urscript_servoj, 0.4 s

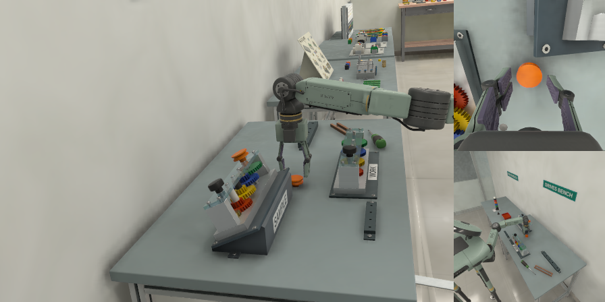R joints -47 102 85 83 78 97 70, 797 45 54, 0 0 -100, 96 -29 0, 58. Torso joints 604. Base. Camera 915 1337 568, 5 -95 -32, -99 -2 -11
servoj([-0.8185, 1.7860, 1.4835, 1.4449, 1.3695, 1.6851, 1.2151])
rq_move(132)
set_torso([0.604])
set_base([0.000, 0.000, 0.0000])

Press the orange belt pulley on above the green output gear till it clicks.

servoj([-0.8253, 1.7553, 1.5095, 1.4680, 1.3949, 1.6524, 1.2068])
